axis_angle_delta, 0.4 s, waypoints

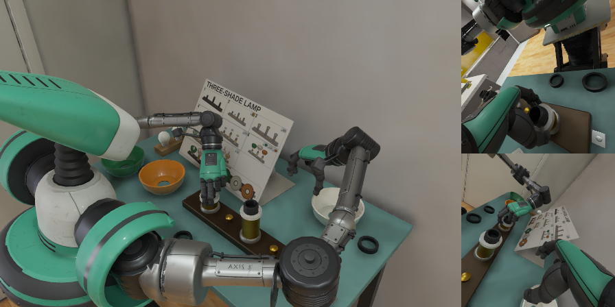R 539 -232 194, 2 14 -99, 16 98 14, 72, tips 15 3 124, 24 90 126, 6 90 125, -10 40 66, -21 39 59. L 414 10 77, 2 -3 -100, 71 71 -1, 55, tips 15 -11 124, 24 -81 125, 6 -81 126, -10 -42 57, -22 -41 51. Base. Camera -140 -652 823, 57 59 -57, 71 -70 -1

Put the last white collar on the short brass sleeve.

right position: 0.0 0.0 0.0; gripper: 7.2; index: 0.0 0.0 0.0; middle: 0.0 0.0 0.0; ring: 0.0 0.0 -0.1; little: 0.0 0.0 0.0
left position: 0.0 -0.1 0.1; gripper: 6.8; thumb: 0.0 0.9 0.0; index: 0.0 -0.9 0.0; middle: 0.0 -1.0 0.0; ring: 0.0 0.2 0.2; little: 0.0 0.0 0.2
base: 0.0 0.0 0.0
